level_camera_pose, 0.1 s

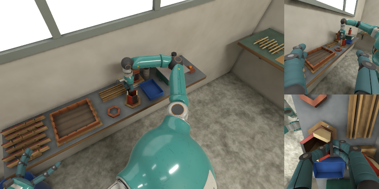R -88 838 709, 0 100 -1, -52 1 85, 1, tips 0 -11 144, 12 8 146, -12 8 146. L -420 686 199, 32 7 94, 94 4 -33, 126, tips 0 75 145, 12 -74 147, -12 -74 147. Base. Camera 937, 0 78 62, 100 0 0
R478709427500600499448501585001t500500500i500500500m500500500 L395672300532507594594504467126t500500500i500500500m500500500 B500500500

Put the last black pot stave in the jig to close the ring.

R478711427498600502448497585000t500529482i500476486m500477487
